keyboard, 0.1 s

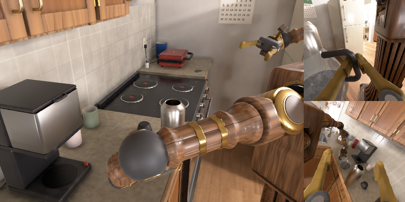R 402 219 918, -80 7 -60, -60 -24 76, 100. L 77 512 642, 85 6 53, 53 -21 -82, 5. Camera 657, -1 43 90, 100 1 0

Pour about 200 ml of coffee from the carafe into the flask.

L> d11 r15 w2 k2 e3 l1 x5
